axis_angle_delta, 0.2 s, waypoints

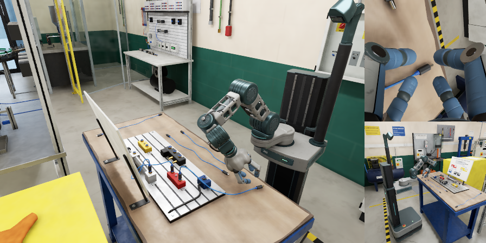R 482 70 58, -52 31 -79, -13 89 43, 40, tips 0 -30 158, 29 0 158, 0 30 158, -30 0 158. Base. Camera 1248 473 706, -61 -66 -43, -73 68 -1

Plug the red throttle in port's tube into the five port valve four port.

position: -0.1 0.5 0.0; rotation: 0.63 0.77 -0.10 0.7; gripper: 4.0; index: 0.0 0.0 0.0; middle: 0.0 0.0 0.0; ring: 0.0 0.0 0.0
base: 0.0 0.0 0.0
